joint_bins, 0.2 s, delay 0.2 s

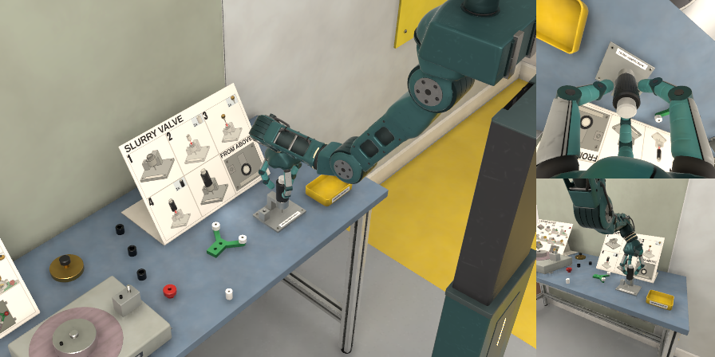R joints -2 25 65 -39 -95 -84, 515 -55 112, 1 1 -100, 10 100 1, 42, tips 0 -29 152, 26 15 152, -25 15 152. Torso joints 835. Base. Camera -454 1200 1497, 48 -59 -65, -78 -63 0

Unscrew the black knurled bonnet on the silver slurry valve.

137 148 89 168 110 209 74 128 128 128 128 128 128 128 128 128 128 128 128 128
